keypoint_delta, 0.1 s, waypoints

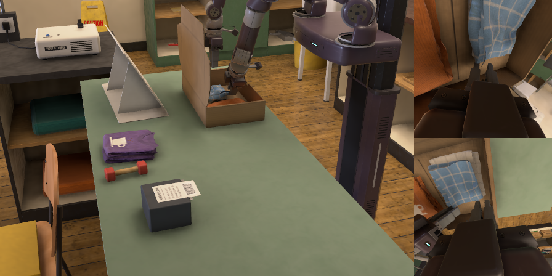R 23 699 1995, 0 100 1, -26 -1 97, 9. L 95 777 1897, -13 83 55, -17 -56 81, 17. Base. Camera 815, 0 47 89, 100 1 0

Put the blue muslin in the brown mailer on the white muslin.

R500500500502500495499500504 L497498502504503498502498505 B500500500
